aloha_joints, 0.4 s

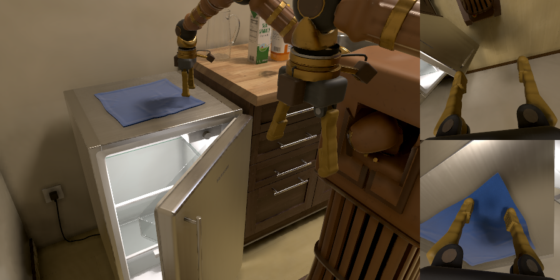R joints 142 29 -62 87 28 -55 -40, 274 -668 907, 0 0 -100, 65 76 0, 62. L joints 123 18 89 88 120 100 -108, 424 44 1083, 0 0 -100, 0 100 0, 100. Torso joints 297. Camera 744 334 1343, -42 -75 -51, -87 49 0
[2.139, 0.317, 1.547, 1.530, 2.091, 1.738, -1.891, 1.00, 2.485, 0.499, -1.086, 1.512, 0.486, -0.951, -0.698, 0.62, 0.297]

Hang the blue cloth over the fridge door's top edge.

[2.139, 0.317, 1.547, 1.530, 2.091, 1.738, -1.891, 1.00, 2.484, 0.509, -1.074, 1.553, 0.492, -0.902, -0.715, 0.62, 0.297]
